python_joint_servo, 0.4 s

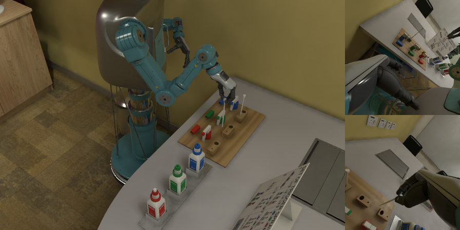R joints 29 1 1 126 -16 -115 16, 464 -280 287, 1 1 -100, 89 -46 0, 5, tips 16 35 124, 22 53 126, 4 57 126. L joints -35 12 15 134 76 -82 35, 190 133 183, -32 -92 -22, -80 14 58, 96, tips 15 12 123, 21 -106 124, 4 -106 125. Torso joints 367. Base. Camera 428 -1448 1281, -12 71 -69, 99 16 -1
right.servo_j([0.508, 0.024, 0.011, 2.199, -0.272, -2.010, 0.272])
right.gripper.move(0.005)
right.move_thumb(0.016, 0.035, 0.124)
right.move_index(0.022, 0.053, 0.126)
right.move_middle(0.004, 0.057, 0.126)
left.servo_j([-0.619, 0.218, 0.264, 2.335, 1.327, -1.423, 0.605])
left.gripper.move(0.096)
left.move_thumb(0.015, 0.012, 0.123)
left.move_index(0.021, -0.106, 0.124)
left.move_middle(0.004, -0.106, 0.125)
torso.move(0.367)
base.move(0.000, 0.000, 0.000)

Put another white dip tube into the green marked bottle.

right.servo_j([0.706, -0.286, 0.483, 2.352, -0.576, -2.022, -0.433])
right.gripper.move(0.002)
right.move_thumb(0.016, 0.037, 0.124)
right.move_index(0.021, 0.052, 0.125)
right.move_middle(0.004, 0.056, 0.126)
left.servo_j([-0.618, 0.218, 0.264, 2.336, 1.327, -1.423, 0.606])
